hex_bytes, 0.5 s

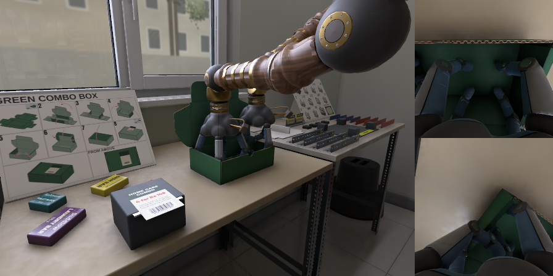R 184 271 815, 6 100 5, -91 7 -42, 0, tips 0 37 112, 40 8 180, -2 18 177, -31 -2 180. L 46 284 724, 5 100 4, -15 5 -99, 78, tips 0 49 179, 48 0 179, 0 -49 179, -49 1 179. Base. Camera 1067, 0 26 97, 100 1 0

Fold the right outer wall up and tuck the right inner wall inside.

7FF80F81579A7FC832FFF8007B78857C77B27EC80380080381B8537EB8057FE7FE80080080095F800800800800800800800800800800800800800800800
